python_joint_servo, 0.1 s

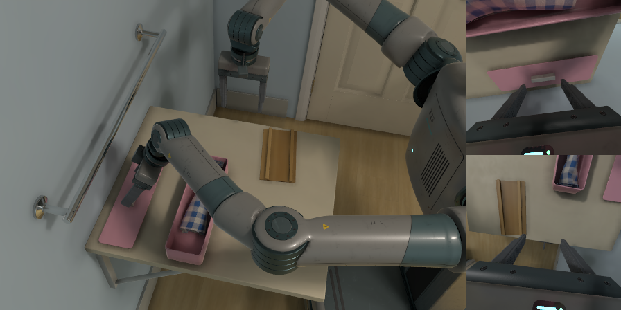R joints 109 53 -102 114 -79 88 -16, 542 -286 117, 0 0 -100, 97 -24 0, 92. L joints 90 4 -92 61 71 -68 47, 832 -57 56, 46 -12 -88, 24 97 0, 92. Torso joints 582. Base. Camera 616 648 1057, -3 -62 -78, -100 3 2
right.servo_j([1.897, 0.921, -1.777, 1.995, -1.372, 1.541, -0.275])
right.gripper.move(0.092)
left.servo_j([1.571, 0.075, -1.602, 1.073, 1.230, -1.190, 0.826])
left.gripper.move(0.092)
torso.move(0.582)
base.move(0.000, 0.000, 0.000)

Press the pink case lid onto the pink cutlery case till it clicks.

right.servo_j([1.898, 0.918, -1.777, 1.994, -1.371, 1.542, -0.273])
left.servo_j([1.571, 0.077, -1.602, 1.074, 1.230, -1.189, 0.825])
